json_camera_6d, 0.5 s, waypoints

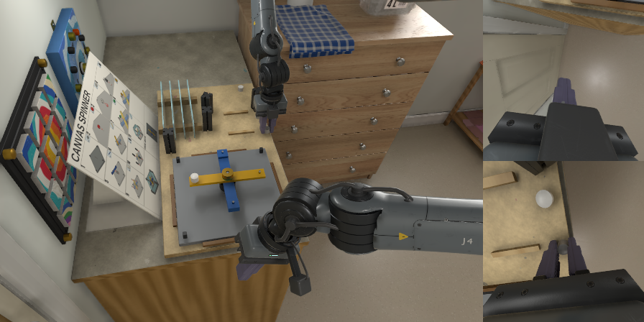R 83 -108 1093, -4 66 75, 98 -12 16, 19. L 4 207 629, -41 66 63, 89 15 42, 0. Base. Camera 1572, 4 -67 -74
{"right": {"position": [0.083, -0.108, 1.093], "rotation": [-0.195, -0.738, 0.646, 0.980, -0.117, 0.162], "gripper": 0.019}, "left": {"position": [0.004, 0.207, 0.629], "rotation": [-0.188, -0.733, 0.653, 0.894, 0.147, 0.423], "gripper": 0.000}, "base": [0.000, 0.000, 0.000]}

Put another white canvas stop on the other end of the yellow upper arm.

{"right": {"position": [0.080, -0.125, 1.038], "rotation": [-0.195, -0.738, 0.646, 0.980, -0.117, 0.162], "gripper": 0.000}, "left": {"position": [-0.024, 0.157, 0.671], "rotation": [-0.267, -0.730, 0.629, 0.909, 0.026, 0.416], "gripper": 0.000}, "base": [0.000, 0.000, 0.000]}
